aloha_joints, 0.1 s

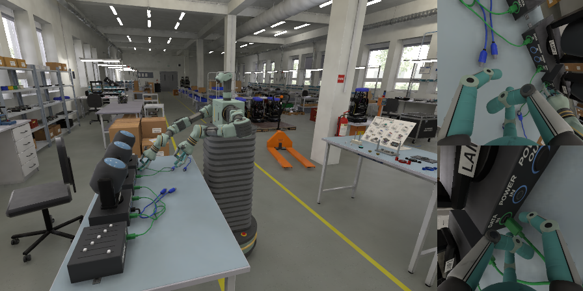R joints 69 -6 -89 54 51 -74 -83, 690 87 897, 66 2 -75, -75 4 -66, 40, tips 0 29 102, 26 12 150, -25 13 150. L joints 89 82 -103 132 63 -68 -96, 474 383 1018, 64 0 -76, 76 0 64, 36, tips 0 -28 102, 22 -12 147, -21 -13 147. Torso joints 438. Base. Camera 582 1650 1505, -27 -92 -29, -96 28 1
[1.559, 1.423, -1.797, 2.301, 1.094, -1.187, -1.684, 0.25, 0.000, -0.028, 0.102, 0.022, -0.012, 0.147, -0.021, -0.013, 0.147, 1.198, -0.106, -1.546, 0.948, 0.896, -1.297, -1.446, 0.28, 0.000, 0.029, 0.102, 0.026, 0.012, 0.150, -0.025, 0.013, 0.150, 0.438, 0.000, 0.000, 0.000]

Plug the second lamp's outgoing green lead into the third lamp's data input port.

[1.560, 1.426, -1.797, 2.305, 1.093, -1.188, -1.683, 0.25, 0.000, -0.029, 0.102, 0.021, -0.013, 0.147, -0.022, -0.013, 0.147, 1.197, -0.103, -1.547, 0.958, 0.894, -1.302, -1.439, 0.27, 0.000, 0.028, 0.101, 0.022, 0.012, 0.148, -0.023, 0.013, 0.149, 0.438, 0.000, 0.000, 0.000]
